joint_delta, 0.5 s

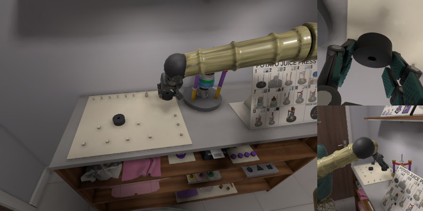R joints 123 40 64 125 -107 -66 85, 704 -74 117, 57 5 -82, -9 100 0, 56. Torso joints 509. Base. Head -3 41. Camera 135 -4 525, 75 -4 -66, -5 -100 0

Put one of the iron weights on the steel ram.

R566554525478598473394488 T501 B500500500
